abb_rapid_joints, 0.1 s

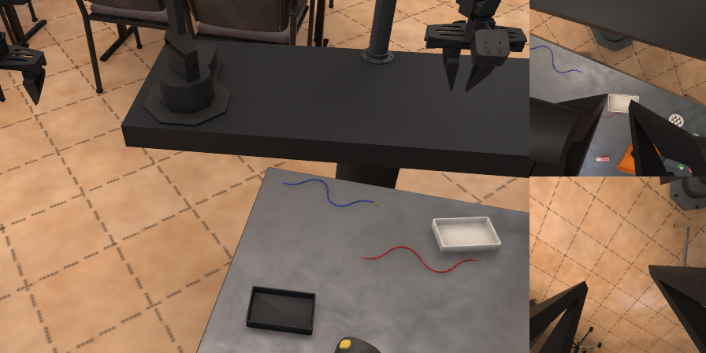R joints -45 2 101 -3 77 -45, 309 -734 191, -3 -4 -100, -2 100 -4, 66. L joints 61 15 68 -1 97 60, 277 94 263, 2 2 -100, 0 100 2, 24. Camera 1063 -149 760, -72 -9 -69, -12 99 -1
T_ROB_R: MoveAbsJ [-45.1,1.5,100.8,-2.9,77.2,-45.5], vmax, fine, tool0;
T_ROB_R: g_MoveTo 66.0;
T_ROB_L: MoveAbsJ [60.6,15.5,68.1,-1.2,96.8,60.4], vmax, fine, tool0;
T_ROB_L: g_MoveTo 23.8;

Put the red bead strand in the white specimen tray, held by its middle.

T_ROB_L: MoveAbsJ [58.7,18.2,67.6,-1.1,94.7,61.2], vmax, fine, tool0;
T_ROB_L: g_MoveTo 23.2;
